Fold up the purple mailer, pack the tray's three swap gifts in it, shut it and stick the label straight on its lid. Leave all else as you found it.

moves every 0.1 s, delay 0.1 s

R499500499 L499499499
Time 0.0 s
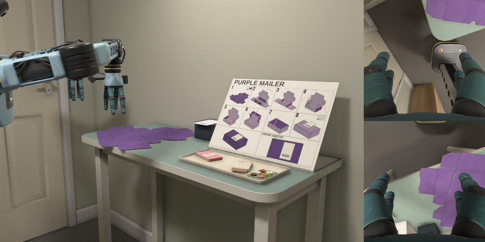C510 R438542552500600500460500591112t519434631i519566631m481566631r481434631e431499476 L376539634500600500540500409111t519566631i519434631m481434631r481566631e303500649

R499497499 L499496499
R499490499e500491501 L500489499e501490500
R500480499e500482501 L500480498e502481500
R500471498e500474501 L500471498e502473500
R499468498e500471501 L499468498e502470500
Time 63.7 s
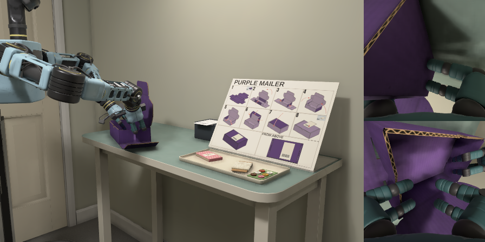C510 R451567590495572569455437563030t518477609i519523609m481523609r481477609e418516485 L439577627566573481490534594012t518512607i519484609m481487612r481511603e367500694

Rr500494503 L499510499i500501499m500500499
L499512500501500498500t500498500
L499512500502500498500
L500513500503499498500t500497500i500502498m500500499r500499500
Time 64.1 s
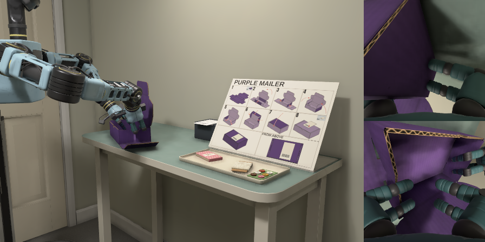C510 R451567590495572569455437563030t518477609i519523609m481523609r481477609e418516486 L439577627566572479491536593014t518513606i519483609m481487612r481511603e366501694

Rt500498501 L500513500503499497500i500503498
L500513501504498497500t500497500r500498501
Rr500495504 L500513501504498497500t500497500
L500513501505497497500
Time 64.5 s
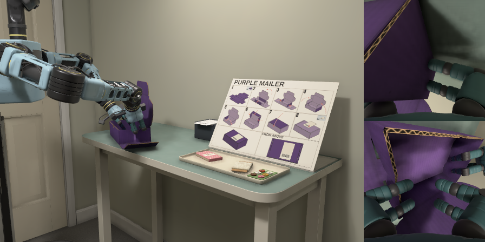C510 R451567590495572569455437563030t518477609i519523609m481523609r481477609e418516486 L439578627565574482488533594012t518512607i519483608m481486611r481511603e368500693

Lt500497499i500503499m500501500
L501513501504498497500
L501513501504498497500
Rt500499502 Lt500503500i500498500m500493499r500505502
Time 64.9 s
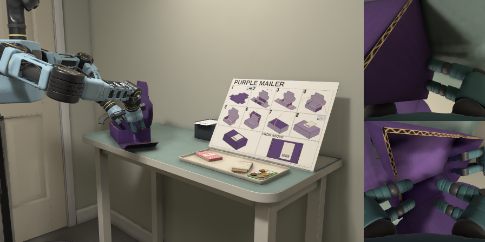C510 R451567590496572569455437563030t518477609i519523609m481523609r481477609e418516486 L439578627564575485486531594011t518511607i519483608m481486611r481510603e369500693

L501510500504498496500t500506501i500496500m500492498r500508504
Rr500495503 L501506500504498496500t500508502i500494501r500512506
L501501502504498499500t500510502i500492501m500495498r500513505
L500495503504497503500t500511501i500491502m500496499r500509503
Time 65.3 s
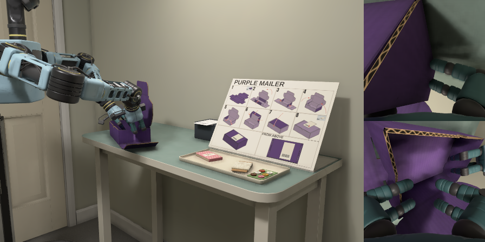C510 R451567590495572569455437563030t518477610i519523609m481523609r481477609e418516486 L439578626563576487484529594019t518516608i519481608m481480610r481517606e371501692

Rt501498501 L498490503502497509500t500507501i500492502r500503501
Rt501498500r500493503e499503501 L497487502500497515500t500502500i500495502e507476494
L496486500496498520500i500496501e506471495
L496485499494499521500
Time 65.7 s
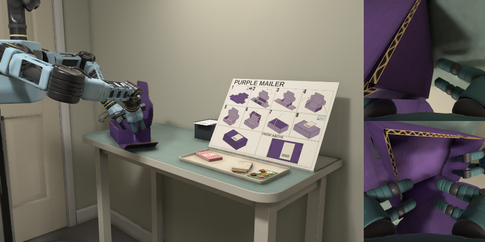C510 R451567590496572569455437563030t519477610i519523609m481523609r481478609e418516485 L439577627557581491479525595035t518525609i519474611m481476609r481524609e372497690

Rr500493503 L497489499494499516500
Rr500492503
L499497499
Li500498499
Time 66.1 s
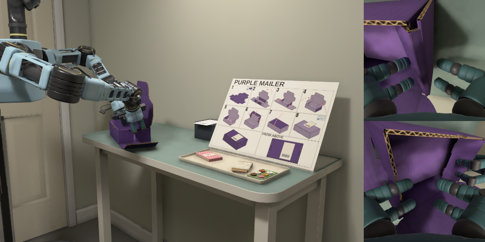C510 R451567590496572569455437563030t519477609i519523609m481523609r481478609e418516485 L437573627542590487473526593035t518525609i519473611m481476609r481524609e373491689

Rt499499500r500492504
hold
Li500498499
hold
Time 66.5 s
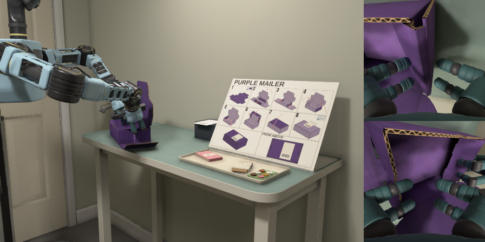C510 R451567590496572569455437563030t519477609i519523609m481523609r481477609e418516485 L437573627541590487473526593035t518525609i519473611m481476609r481524609e373490689

Rt500499501 Li500498499
L500502501501501496500t500498500i500502499m500503499r500497499
L502505501502502488500t500496499i500505498m500505498r500495498
L503507501502503481500
L503509501501504477500t500497499i500505498m500504499r500496499
